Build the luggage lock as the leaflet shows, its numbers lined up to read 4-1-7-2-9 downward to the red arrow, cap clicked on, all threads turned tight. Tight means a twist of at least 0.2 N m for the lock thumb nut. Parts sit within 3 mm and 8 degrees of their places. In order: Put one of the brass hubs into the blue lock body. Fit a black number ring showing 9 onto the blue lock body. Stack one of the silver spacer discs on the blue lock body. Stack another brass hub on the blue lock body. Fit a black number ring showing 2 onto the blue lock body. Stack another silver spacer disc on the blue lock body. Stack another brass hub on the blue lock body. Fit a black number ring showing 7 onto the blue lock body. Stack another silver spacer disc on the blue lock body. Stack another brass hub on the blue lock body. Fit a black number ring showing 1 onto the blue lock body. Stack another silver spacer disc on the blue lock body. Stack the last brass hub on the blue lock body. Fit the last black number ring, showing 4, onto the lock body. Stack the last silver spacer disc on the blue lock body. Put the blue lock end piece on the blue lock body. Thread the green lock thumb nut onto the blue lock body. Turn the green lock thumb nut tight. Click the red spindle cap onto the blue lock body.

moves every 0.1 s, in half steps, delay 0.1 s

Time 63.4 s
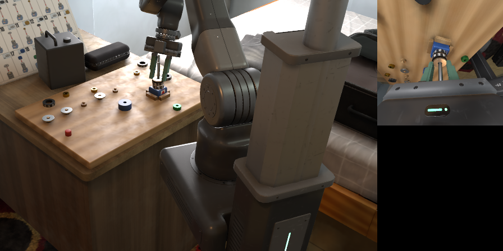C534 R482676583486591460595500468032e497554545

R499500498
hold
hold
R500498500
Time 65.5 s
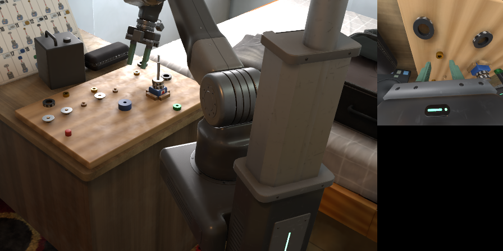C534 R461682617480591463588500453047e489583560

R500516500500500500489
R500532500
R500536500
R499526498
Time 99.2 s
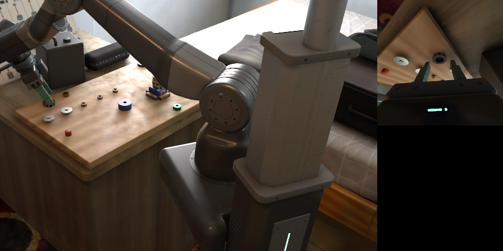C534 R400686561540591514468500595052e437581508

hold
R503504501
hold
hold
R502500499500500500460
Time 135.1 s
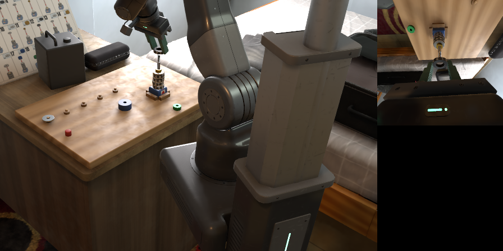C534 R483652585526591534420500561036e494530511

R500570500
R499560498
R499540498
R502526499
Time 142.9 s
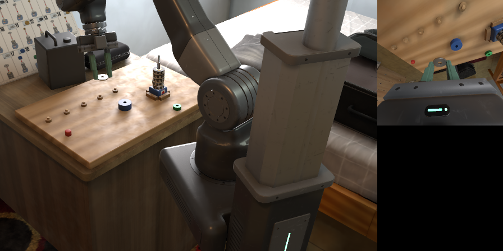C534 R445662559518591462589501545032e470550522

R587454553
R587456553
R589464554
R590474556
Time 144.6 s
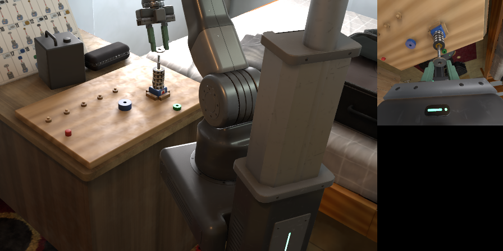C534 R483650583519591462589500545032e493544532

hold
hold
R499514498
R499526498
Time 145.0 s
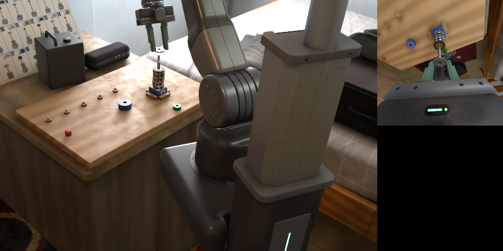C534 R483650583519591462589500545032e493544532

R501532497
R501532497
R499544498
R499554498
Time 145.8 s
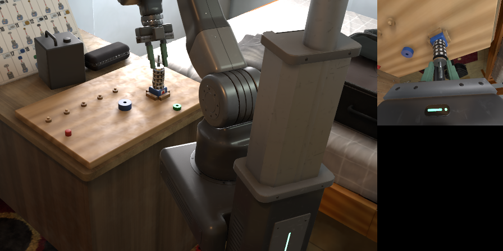C534 R483665582519591462589500545032e490551538

hold
R499502498500500500524
hold
hold
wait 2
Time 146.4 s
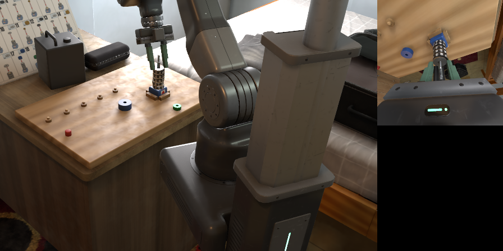C534 R483665583519591462589500545046e490551538

hold
R502488499
R502466499
R499438498
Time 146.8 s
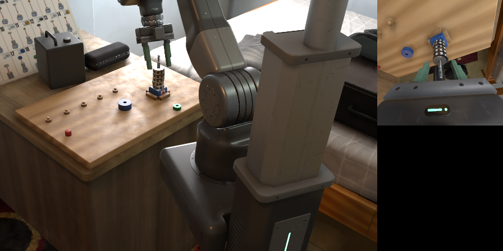C534 R483663583519591462589500545056e490551538

R497412497
R482426482
R453470454500504500500
R436524440499506498500
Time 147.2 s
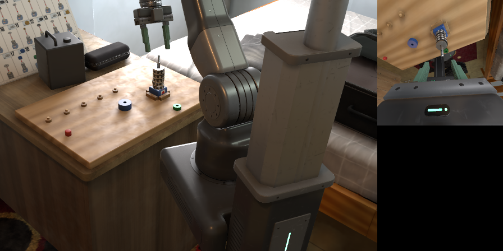C534 R480648580519591463589500545056e493543531

R440562443499506498500
R447584450500506500500
R451592455499506503500
R455592458501506502500
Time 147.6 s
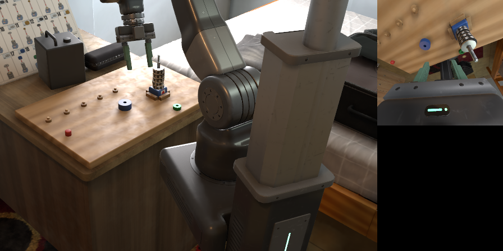C534 R467662569518591462591499541056e484546529

R460590460500506500500
R467576466500504500500
R475554476
R486530486501502502500
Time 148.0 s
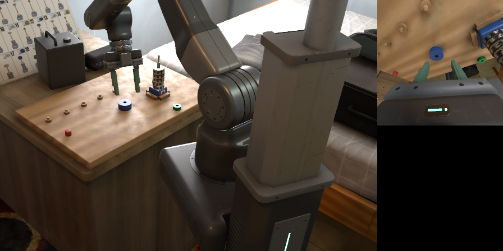C534 R459679561517590460593499538056e474555531

hold
hold
hold
hold
hold
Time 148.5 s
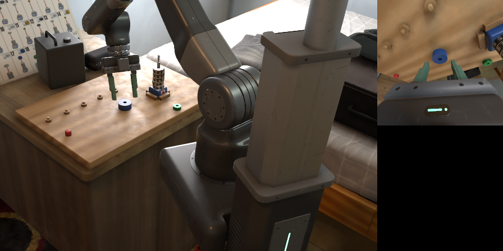C534 R458682560516591461593500537056e472557532

R499520498
R499536498
R500536500
R502526499
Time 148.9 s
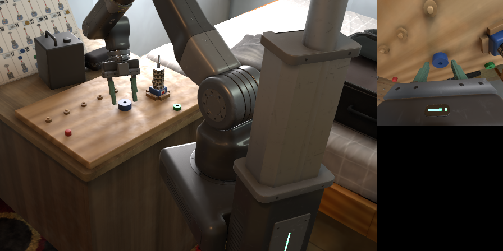C534 R458686560516590460593500537056e471559533

R501514497
R501506497
hold
hold
R500500500500500500460
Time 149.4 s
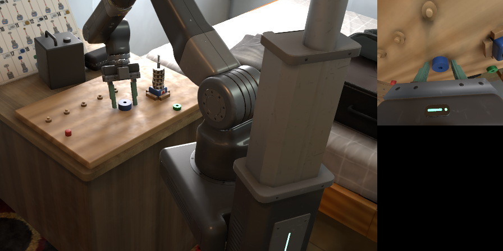C534 R458689560516591461593500537056e470561534

R500500500500500500460
R502502499500500500460
R501502497
R501502497500500500460
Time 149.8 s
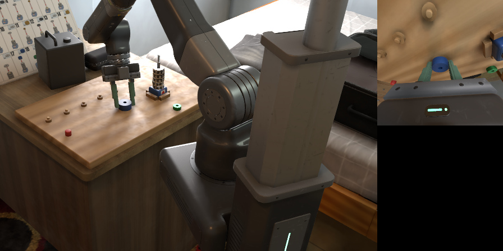C534 R458689560516590460593500537040e470561534

hold
R499498498
R500486500
R503468501
R511446506
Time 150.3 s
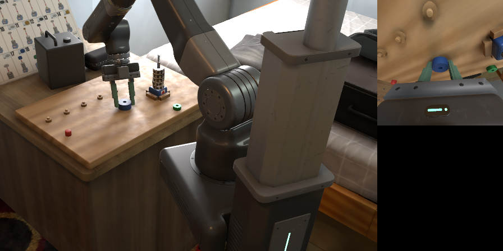C534 R458688560516590460593500537040e470561534

R517430515
R522416521
R525408524
R530404525
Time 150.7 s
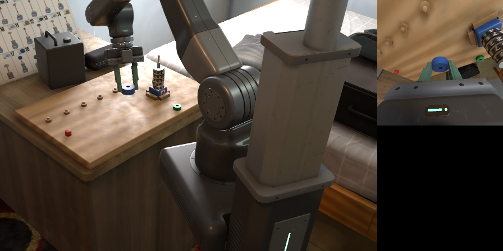C534 R461673563515591461593500537040e477552530

R530406526
R542420539
R554438552
R563466559
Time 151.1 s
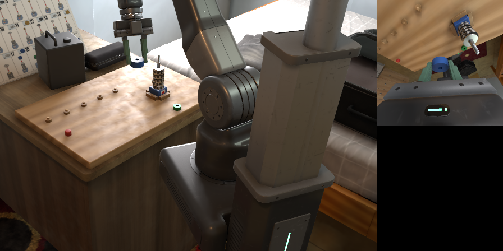C534 R468653570515591461593500537040e486543527

R562488557
R549500545
R531502528
R514502514
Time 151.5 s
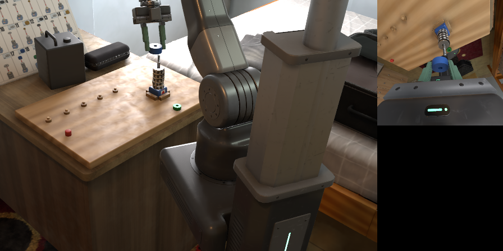C534 R481649582515590460593500537040e493544532

R505502502
hold
hold
hold
R499512498
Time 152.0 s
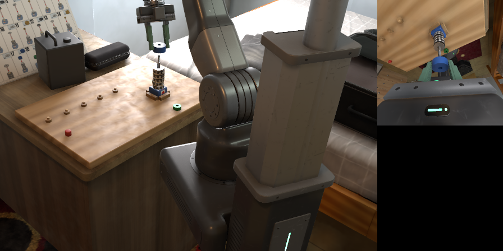C534 R483649584516590460593500537040e494545533

R501524497
R501530497
R501532497
R499542498
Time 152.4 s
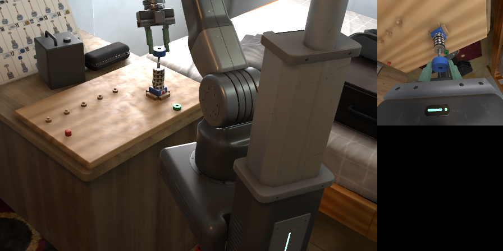C534 R483653584516590460593500537040e493546535

R499550498
R499544498
R499530498
hold
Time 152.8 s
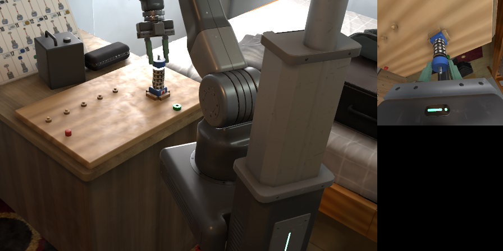C534 R483662584516590460593500537040e491550538

hold
hold
R501502497500500500514
hold
hold
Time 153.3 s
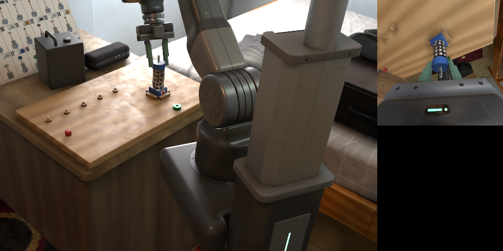C534 R483664584516590460593500537040e491551539

hold
hold
hold
R500490500502498499500
R500472500503492501500
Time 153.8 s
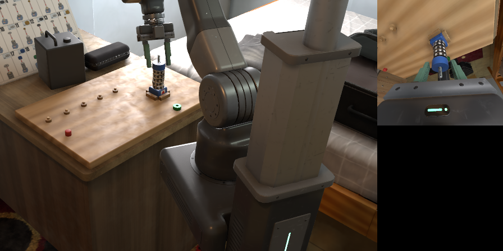C534 R483664584516590460593500537054e491551539

R499454498505480502500
R500444496508464503500
R503444492509452507500
R511454485509446507500
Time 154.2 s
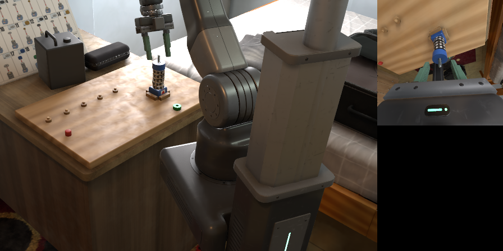C534 R483655584520592466586500551054e492545533

R522470474509446507500
R533488460508446510500
R539502452506446510500
R538510454506446510500
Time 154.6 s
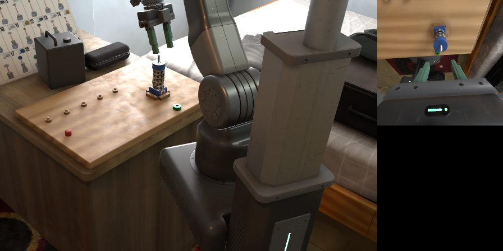C534 R487648578524595482559500580054e495535521

R532522461505446511500
R526534468503446512500
R519544477503446512500
R513554484503446512500
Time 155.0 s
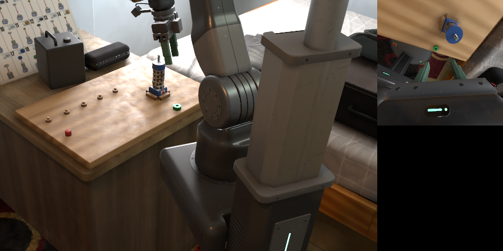C534 R494652570521598495522500597054e500529513

R509562485501446513500
R510564487499446513500
R510566487496446512500
R510564487496446512500
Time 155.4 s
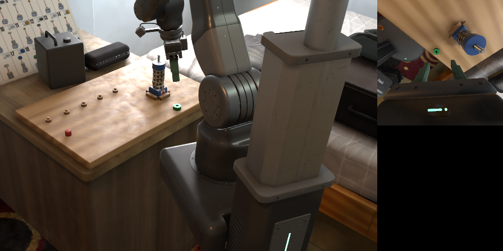C534 R496665567512599502482500598054e500531516

R508564488496448510500
R509560490496450510500
R507550491495458509500
R504534494496470506500
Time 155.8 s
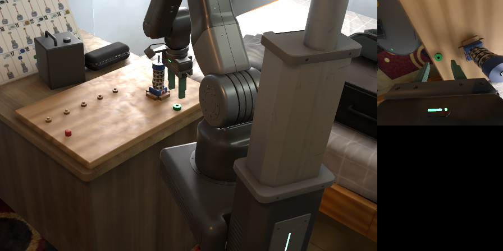C534 R498678565503600502446500584054e498537525

R502520495497482503500
hold
hold
hold
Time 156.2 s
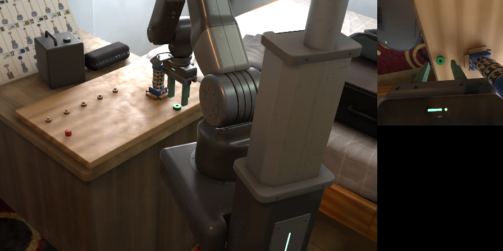C534 R499683564500600500433500575054e498540529

hold
hold
R499518498500500500486
R499534498
R499536498
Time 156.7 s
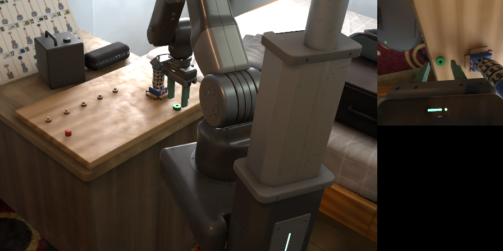C534 R499685563500600500434500575054e497541530

R500528500
R499516498
hold
hold
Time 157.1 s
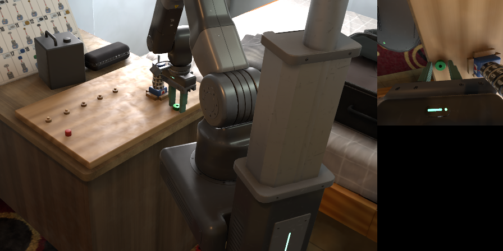C534 R499690563500600499434500575040e495545534

hold
hold
hold
R500502500502500499460
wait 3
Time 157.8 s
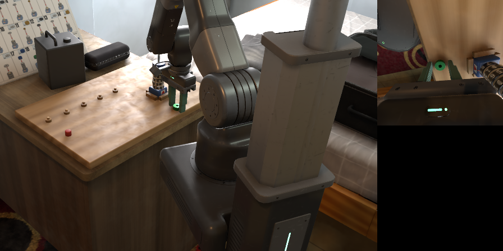C534 R499690564500600500434500575030e495545534

hold
hold
R499492498
R499476498500498500500
R501454497500490500500
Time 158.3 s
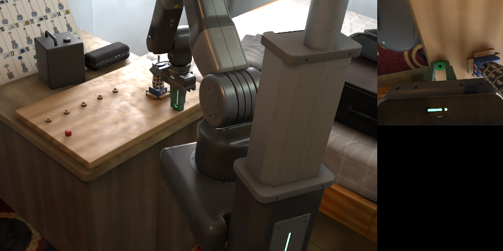C534 R499689564500600500434500575023e495544534

R502432499500476500500
R500412500500462500500
R499400498500456500500
R496396502498452501500
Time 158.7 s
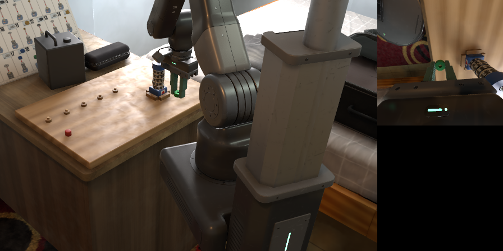C534 R499675564500600500422500563023e501534523

R494398507498448501500
R479416524500446500500
R458446550500446500500
R442474569499448498500
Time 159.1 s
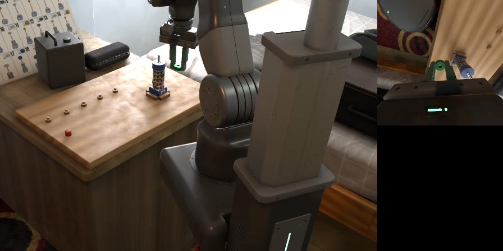C534 R497653566500600500404499529023e508525508

R438492575500454500500
R447500565501462502500
R462502546501474502500
R478502526500486500500
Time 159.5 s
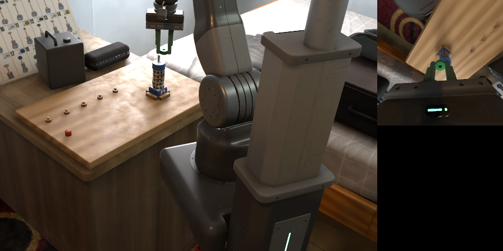C534 R485650581500600500400500495023e502530515

R491502510502494499500
R498502501
hold
hold
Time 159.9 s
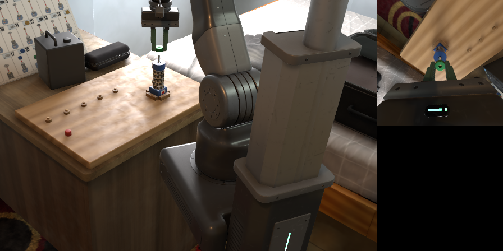C534 R482650585500600500401500488023e501531518

hold
R499514498
R499524498
R499526498
